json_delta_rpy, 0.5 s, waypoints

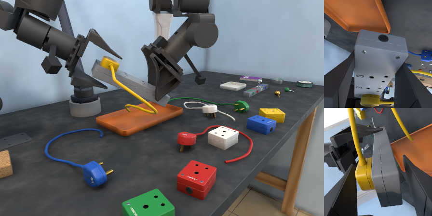R 248 -56 175, 37 79 -48, -31 -38 -87, 75. L 282 58 109, -40 -58 -71, 88 -47 -11, 62. Camera 687 -348 259, -65 69 -32, 73 68 0

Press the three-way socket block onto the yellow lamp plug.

{"right": {"position": {"x": -13.7, "y": -48.6, "z": 24.3}, "rotation": {"roll": 0.1, "pitch": 0.0, "yaw": 0.0}}, "left": {"position": {"x": 0.4, "y": 0.0, "z": -0.1}, "rotation": {"roll": 0.3, "pitch": -0.1, "yaw": -0.2}, "grip": 0.69}}
